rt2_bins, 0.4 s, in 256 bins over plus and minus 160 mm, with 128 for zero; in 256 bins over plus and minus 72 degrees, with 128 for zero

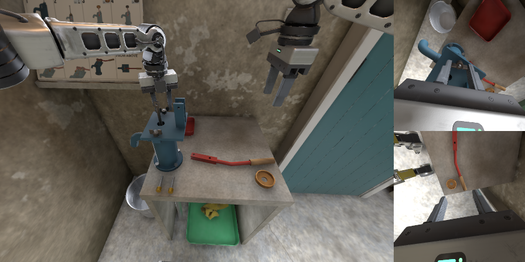R 481 -184 319, 0 0 -100, 100 1 0, 60. L 550 146 228, 0 0 -100, 40 -92 0, 37. Base. Head 3 41. Camera 124 4 494, 75 4 -66, 5 -100 0

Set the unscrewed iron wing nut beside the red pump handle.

0 128 128 128 128 128 128 115 128 128 131 128 128 128 255 128 128 128 128 128
